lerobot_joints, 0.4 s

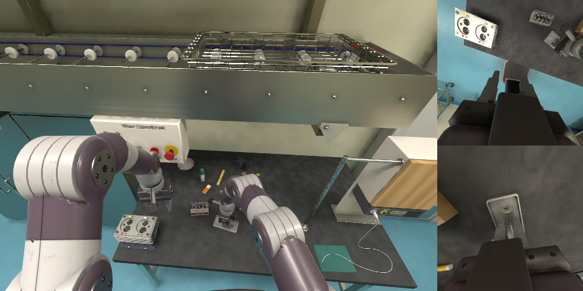R joints -13 78 18 60 1 25 128, 503 -89 23, -1 0 -100, -90 43 1, 17. L joints -5 16 19 107 0 38 4, 419 159 345, 1 0 -100, 0 -100 0, 46. Torso joints 774. Base. Camera 28 -7 959, 75 -7 -66, -9 -100 0
{"right_j1.pos": -12.6, "right_j2.pos": 78.3, "right_j3.pos": 17.5, "right_j4.pos": 59.6, "right_j5.pos": 0.5, "right_j6.pos": 25.1, "right_j7.pos": 127.6, "right_grip.pos": 18, "left_j1.pos": -4.7, "left_j2.pos": 15.8, "left_j3.pos": 18.8, "left_j4.pos": 107.3, "left_j5.pos": 0.3, "left_j6.pos": 37.7, "left_j7.pos": 4.4, "left_grip.pos": 49, "t1.pos": 774.3, "forward.pos": 0.0, "left.pos": 0.0, "turn_left.pos": 0.0}

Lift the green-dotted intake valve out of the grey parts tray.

{"right_j1.pos": -12.7, "right_j2.pos": 78.8, "right_j3.pos": 17.5, "right_j4.pos": 59.2, "right_j5.pos": 0.0, "right_j6.pos": 25.0, "right_j7.pos": 128.3, "right_grip.pos": 18, "left_j1.pos": -4.7, "left_j2.pos": 15.8, "left_j3.pos": 18.8, "left_j4.pos": 107.3, "left_j5.pos": 0.3, "left_j6.pos": 37.7, "left_j7.pos": 4.4, "left_grip.pos": 49, "t1.pos": 774.3, "forward.pos": 0.2, "left.pos": 0.2, "turn_left.pos": 0.0}
